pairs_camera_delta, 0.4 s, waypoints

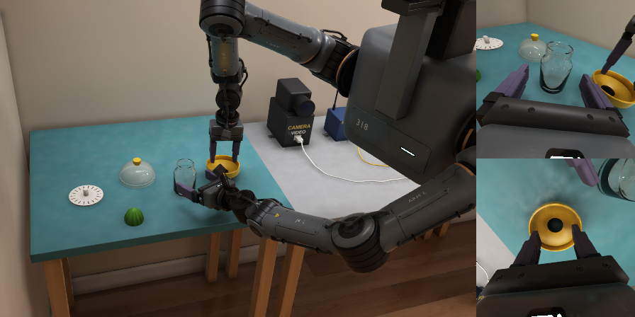R -44 -4 1516, -9 83 55, -98 2 -19, 58. L -123 65 1415, -68 -28 67, 73 -32 60, 94. Base. Camera 911, 9 -83 -55

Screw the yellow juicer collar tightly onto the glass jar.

R: position x=-1 y=+17 z=+14 rotation rx=+0.4 ry=+0.9 rz=+0.6 grip=+36 | L: position x=-24 y=-11 z=+23 rotation rx=-0.1 ry=+0.0 rz=-0.1 grip=-40 | base forward=+0 left=+0 turn_left=+0.0
